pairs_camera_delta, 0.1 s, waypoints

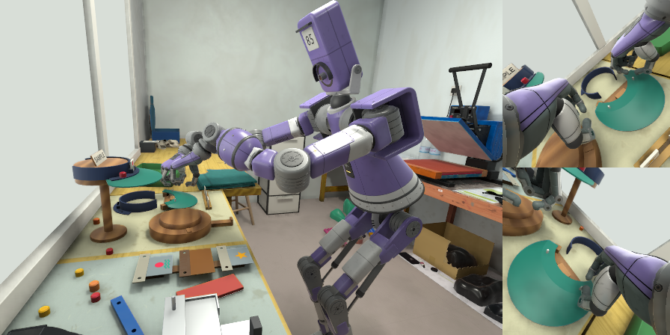R -321 78 1048, -8 98 17, -75 6 -66, 5, tips 18 32 106, 18 61 108, 6 44 74, -10 40 66. L -237 69 893, -11 96 26, 99 10 4, 6, tips 18 -32 106, 18 -62 107, 6 -43 74, -10 -40 66. Base. Camera 379, 4 -97 -24

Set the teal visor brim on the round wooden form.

R: position x=+0 y=+6 z=+1 rotation rx=+0.2 ry=-0.4 rz=+0.1 grip=+1 thumb thumb_x=+0 thumb_y=+0 thumb_z=+1 index index_x=+0 index_y=+0 index_z=+0 middle middle_x=+0 middle_y=+0 middle_z=-1 ring ring_x=+1 ring_y=+0 ring_z=+0 | L: position x=-34 y=+32 z=+42 rotation rx=+0.5 ry=-0.3 rz=+0.3 grip=+1 thumb thumb_x=+0 thumb_y=+0 thumb_z=+0 index index_x=+0 index_y=+0 index_z=+0 middle middle_x=+0 middle_y=+0 middle_z=+0 ring ring_x=+0 ring_y=+0 ring_z=+0 | base forward=+0 left=-1 turn_left=+0.0
